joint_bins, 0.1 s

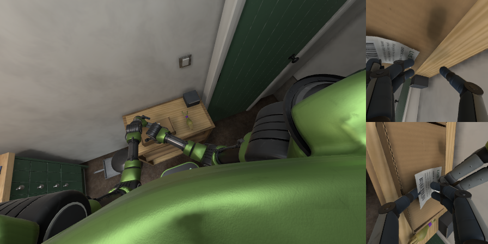R joints -44 2 83 1 -87 39, 443 57 129, 61 5 -79, 78 6 62, 20, tips 0 -22 146, 12 15 146, -12 15 147. L joints -9 -2 82 0 -30 -132, 540 79 124, 22 -52 -83, 90 43 -3, 50, tips 0 34 145, 12 -33 146, -12 -33 147. Torso joints 845. Base. Camera 86 -19 1027, 38 -13 -92, -33 -95 0

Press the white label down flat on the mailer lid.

127 127 129 128 128 129 42 128 128 128 128 128 128 128 128 128 128 128 128 128 128 128 101 128 128 128 128 128 128 128 128 128 128 128 128 128
